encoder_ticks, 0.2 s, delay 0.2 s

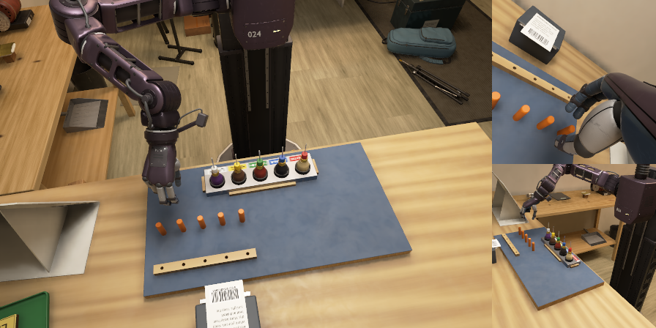R joints 115 60 -125 109 59 -59 76, 538 -277 146, 2 -1 -100, 96 -26 2, 29, tips 13 18 105, 20 61 106, 5 60 105, -8 34 55, -18 33 50. Torso joints 682. Base. Camera 914 -144 719, -59 4 -81, 15 99 -6
3355,2726,624,3286,2719,1382,2911,29,13,18,105,20,61,106,5,60,105,-8,34,55,-18,33,50,682,0,0,2048

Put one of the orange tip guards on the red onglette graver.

3248,2734,659,3139,2707,1466,2840,29,13,18,104,20,61,105,5,60,105,-8,34,55,-18,33,50,682,0,0,2048
